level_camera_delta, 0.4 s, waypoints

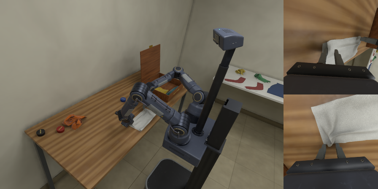R 134 963 1263, -7 100 5, -57 0 -82, 32. L 18 972 1046, 30 78 54, 49 -62 62, 24. Base. Camera 1006, 6 55 83, 99 -11 0

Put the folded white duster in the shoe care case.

R502463501500500500508 L490473482500500500511 B500500500
